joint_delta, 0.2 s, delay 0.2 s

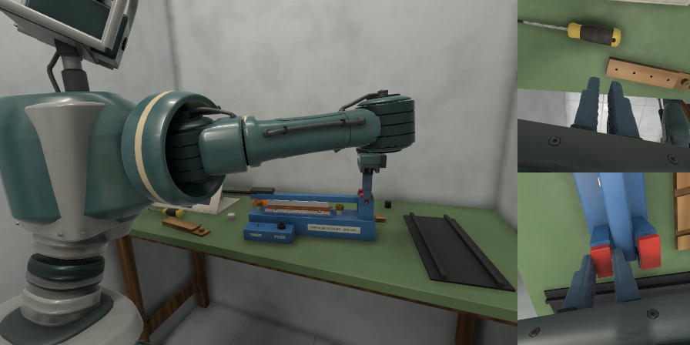R joints 99 64 -101 76 -85 89 -88, 500 -459 142, 0 0 -100, 99 17 0, 19. L joints 109 53 -103 110 -79 89 -133, 427 230 185, 0 0 -100, -16 -99 0, 11. Torso joints 361. Base. Camera -276 -506 391, 87 43 -23, 43 -90 -6

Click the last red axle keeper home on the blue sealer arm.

R503498502497501505500511 L499500500500499499500500 T501 B500500500
